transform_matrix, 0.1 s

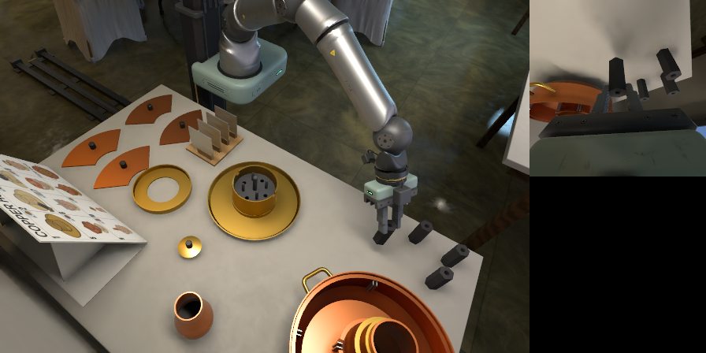R 731 -320 819, 42 -27 -86, 53 85 -1, 29. Base. Camera 660 -803 1456, -31 53 -79, 82 57 6
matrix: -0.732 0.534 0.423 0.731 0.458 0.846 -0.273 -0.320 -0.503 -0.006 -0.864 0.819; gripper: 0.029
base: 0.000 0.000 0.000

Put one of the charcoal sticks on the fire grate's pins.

matrix: -0.763 0.481 0.433 0.674 0.415 0.877 -0.243 -0.336 -0.496 -0.005 -0.868 0.842; gripper: 0.019
